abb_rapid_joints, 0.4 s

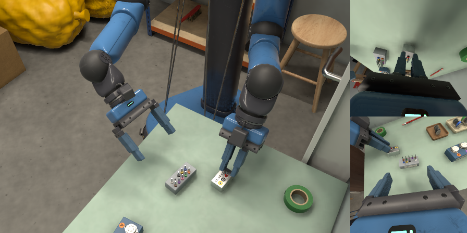R joints -23 32 67 45 -72 118, 608 167 83, 12 78 -62, 99 -15 0, 94. L joints 20 6 108 10 -85 -18, 549 342 42, 51 0 -86, 0 100 -1, 19. Torso joints 672. Camera 976 480 744, -53 -37 -76, -55 84 -2
T_ROB_R: MoveAbsJ [-22.6,31.9,67.2,45.0,-72.0,117.7], vmax, fine, tool0;
T_ROB_R: g_MoveTo 94.0;
T_ROB_L: MoveAbsJ [19.7,5.7,108.4,10.2,-85.1,-17.9], vmax, fine, tool0;
T_ROB_L: g_MoveTo 18.6;
Set_torso [671.6];

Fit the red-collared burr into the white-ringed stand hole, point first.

T_ROB_L: MoveAbsJ [19.6,5.9,109.2,10.1,-86.1,-17.7], vmax, fine, tool0;
T_ROB_L: g_MoveTo 50.1;
